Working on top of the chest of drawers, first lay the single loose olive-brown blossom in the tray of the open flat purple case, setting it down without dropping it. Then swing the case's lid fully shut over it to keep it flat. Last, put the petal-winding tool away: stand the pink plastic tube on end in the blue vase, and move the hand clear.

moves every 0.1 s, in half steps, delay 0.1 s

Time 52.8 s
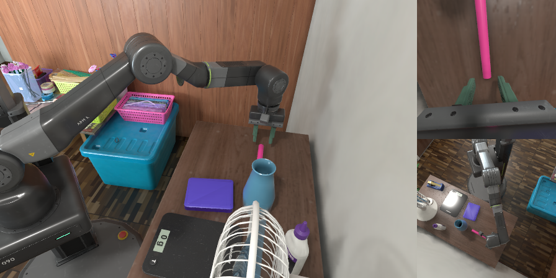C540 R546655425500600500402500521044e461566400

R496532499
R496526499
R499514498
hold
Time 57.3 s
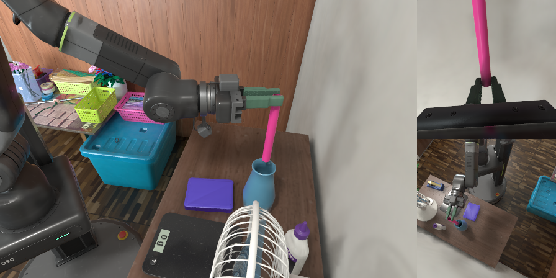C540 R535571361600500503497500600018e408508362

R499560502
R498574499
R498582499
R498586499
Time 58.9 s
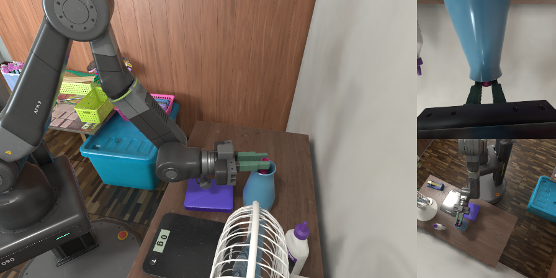C540 R535616361600500503497500600018e444530369

R498504499
hold
hold
R499498498500500500510
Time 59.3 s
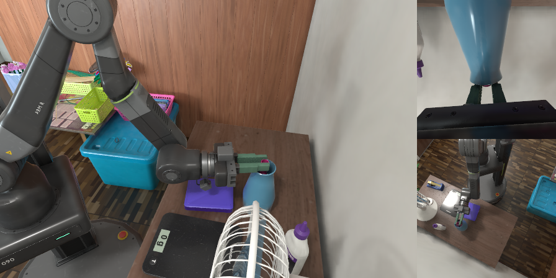C540 R535617362600500503497500600018e445531370

R499498498500500500509
R498498499
hold
R498494499
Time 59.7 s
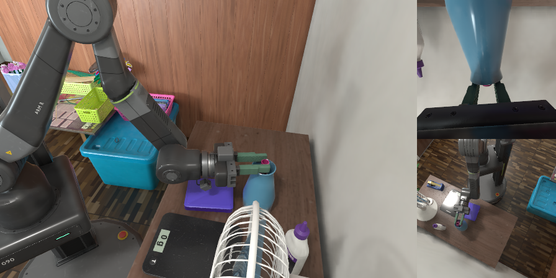C540 R535617361600500503497500600028e445531370

R498478499
R494460498499500504523
R480450499497502512500
R464448497496506522540
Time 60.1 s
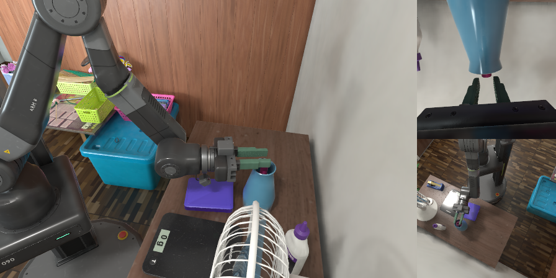C540 R535612361600502503497501600027e441527369

R449456497496506530540
R441464497497502534540
R441470497500498533534
R449472497503498528524
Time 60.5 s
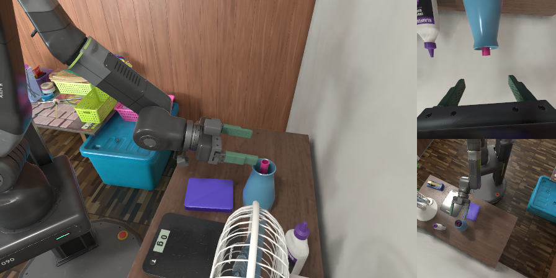C540 R524603361597524500499503600096e418512366

R461480498503498521500
R473486499503496513500
R486492498502498507500
hold
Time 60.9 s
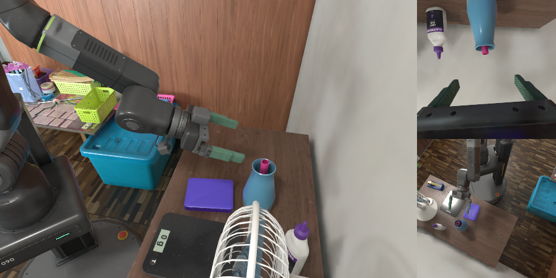C540 R516599361593537503497500600110e402506362

hold
hold
hold
hold
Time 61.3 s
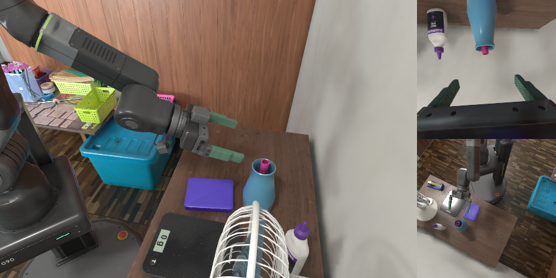C540 R516599361593537503497500600110e401506362

hold
hold
hold
hold
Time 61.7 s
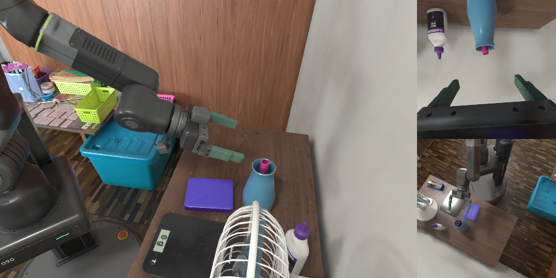C540 R516599361593537503497500600110e401506362

done
